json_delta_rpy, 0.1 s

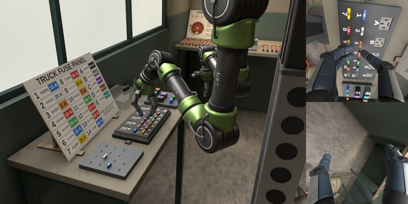R 300 -581 2, 34 -52 -78, 55 -57 61, 126, tips 0 -75 146, 12 74 147, -12 74 147. L 402 25 75, -2 1 -100, 100 -1 -2, 16, tips 0 17 146, 12 -16 147, -12 -16 147. Base. Camera 12 938 572, 33 -85 -41, -93 -36 0

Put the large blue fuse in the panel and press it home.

{"left": {"position": {"x": -2.7, "y": -22.0, "z": 0.1}, "rotation": {"roll": 0.0, "pitch": 0.4, "yaw": 0.5}, "grip": 0.14}}
